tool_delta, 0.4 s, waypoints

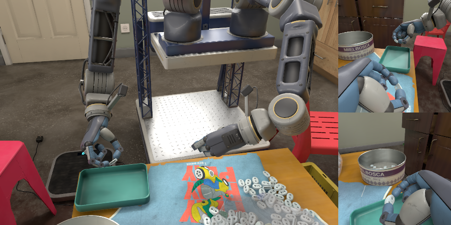R -134 429 465, 59 67 -45, -61 0 -79, 9, tips 14 23 91, 15 53 92, 5 38 53, -9 36 47. L 72 422 529, -46 65 60, 78 -2 62, 5, tips 15 -26 91, 15 -50 92, 5 -37 53, -8 -36 47. Camera 520, 0 53 85, 100 1 0

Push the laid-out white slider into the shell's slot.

R505499497516522488491t500507497i501493497r500500500 L511463494523521484495t501493497i501507497m500500500r500500500
